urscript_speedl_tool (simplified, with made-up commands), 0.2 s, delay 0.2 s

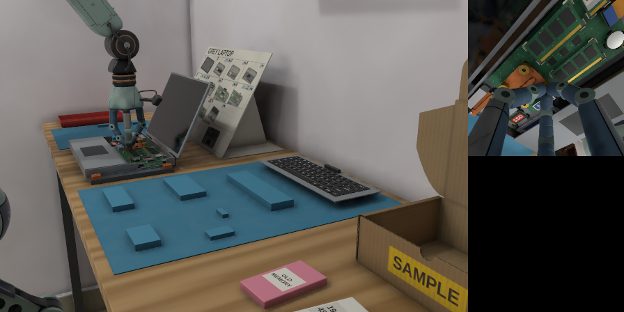R -286 305 1191, -1 100 -1, -73 -1 -69, 0, tips 0 -8 145, 7 4 145, -6 4 145. Base. Camera 345, 0 28 96, 100 2 0

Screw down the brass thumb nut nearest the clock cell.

speedl(in_tool([0.013, -0.016, -0.007, -0.01, 0.01, -2.22]), a=5)
rq_move(225)
set_thumb([0.000, 0.000, 0.000])
set_index([0.000, 0.000, 0.000])
set_middle([0.000, 0.000, 0.000])
set_base([0.000, 0.000, 0.00])
